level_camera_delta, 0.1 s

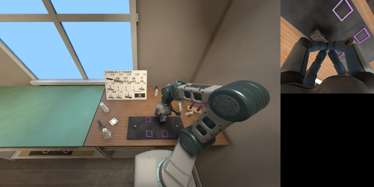R 163 629 382, -2 100 0, -100 -2 -1, 13, tips 0 -16 157, 16 0 157, 0 16 157, -16 0 157. Base. Head 0 45. Camera 753, 0 71 71, 100 0 0

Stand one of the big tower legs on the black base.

R500500500500500500509t500496501i505500500m500504500r495500500 B500500500
